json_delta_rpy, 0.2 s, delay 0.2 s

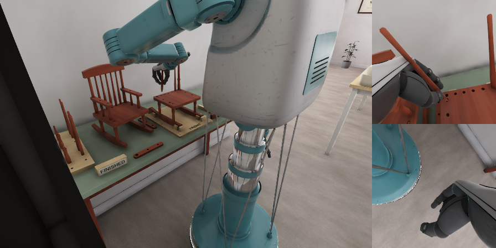R 36 -299 542, -66 -6 -75, 74 7 -67, 24, tips 15 19 124, 16 74 126, 6 43 74. L 493 56 953, 27 -23 -93, -91 -36 -18, 4, tips 15 -35 124, 24 -53 125, 6 -55 125. Base. Camera -310 647 1260, 63 -60 -49, -69 -73 0

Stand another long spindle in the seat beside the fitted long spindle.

{"right": {"grip": 0.26}, "left": {"position": {"x": 19.0, "y": -33.5, "z": -10.2}, "rotation": {"roll": -0.4, "pitch": 0.2, "yaw": -0.4}, "grip": 0.00}}
